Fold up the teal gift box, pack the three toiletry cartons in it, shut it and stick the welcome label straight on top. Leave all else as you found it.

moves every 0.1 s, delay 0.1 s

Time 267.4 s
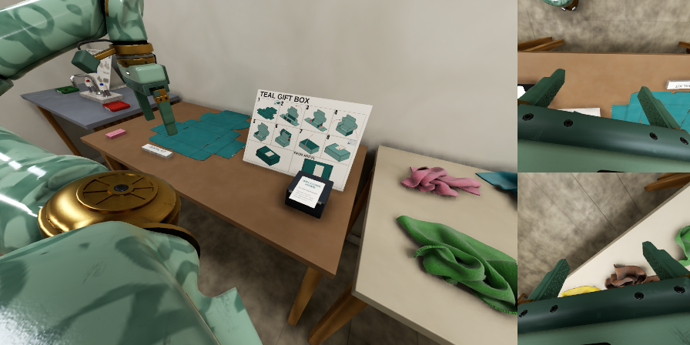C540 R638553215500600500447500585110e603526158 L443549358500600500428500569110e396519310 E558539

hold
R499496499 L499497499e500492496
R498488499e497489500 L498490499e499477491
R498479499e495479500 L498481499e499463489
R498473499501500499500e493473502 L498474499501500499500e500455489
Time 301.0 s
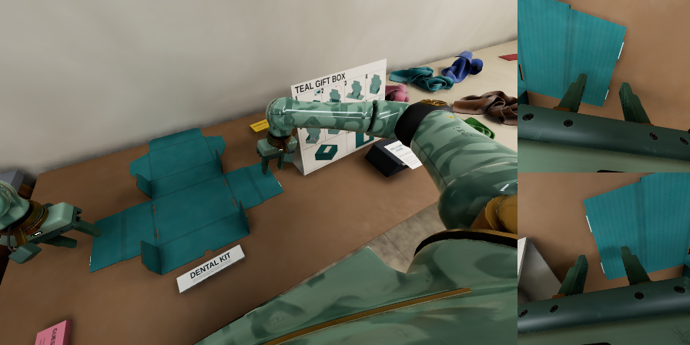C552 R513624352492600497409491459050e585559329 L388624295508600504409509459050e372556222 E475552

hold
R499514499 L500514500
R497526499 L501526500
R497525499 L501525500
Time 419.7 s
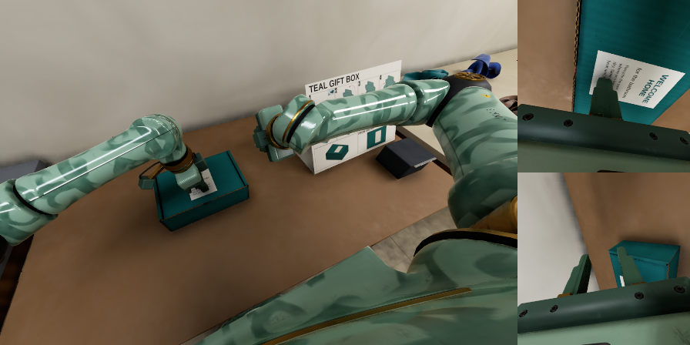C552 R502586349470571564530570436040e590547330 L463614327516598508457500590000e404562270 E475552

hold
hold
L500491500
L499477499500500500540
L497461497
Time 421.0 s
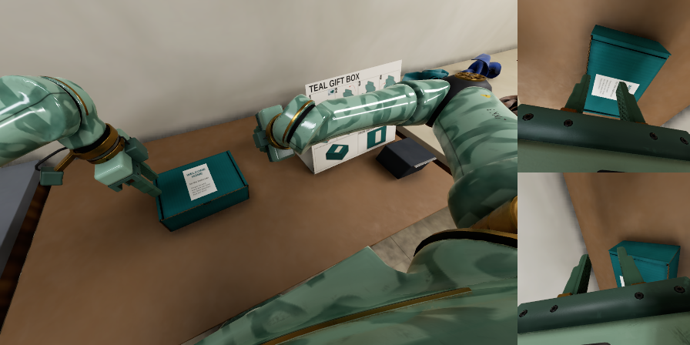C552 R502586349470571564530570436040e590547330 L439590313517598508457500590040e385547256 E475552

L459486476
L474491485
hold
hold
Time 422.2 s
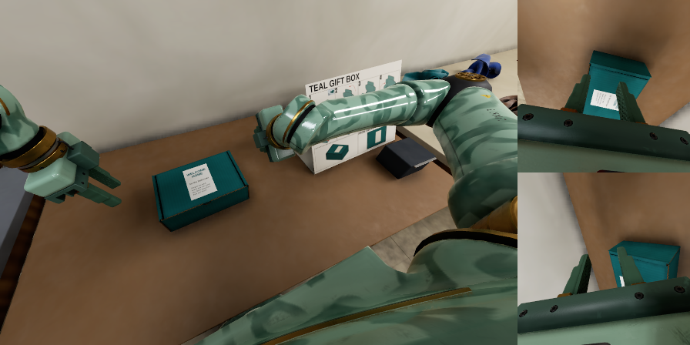C552 R503586349470571564530570436040e590547330 L426586306516598507457501590040e376544242 E475552

hold
hold
hold
hold
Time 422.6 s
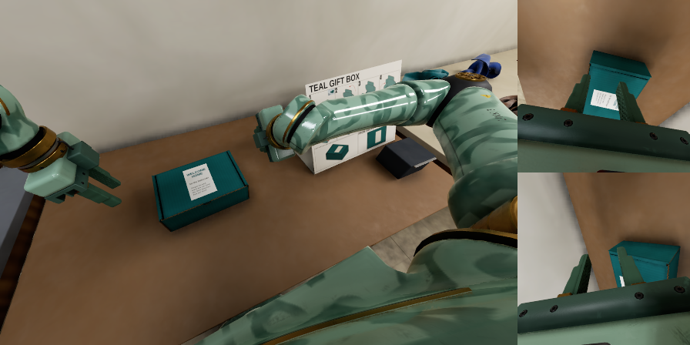C552 R503586349470571564530570436040e590547330 L426586306516598507457501590040e376544242 E475552

done
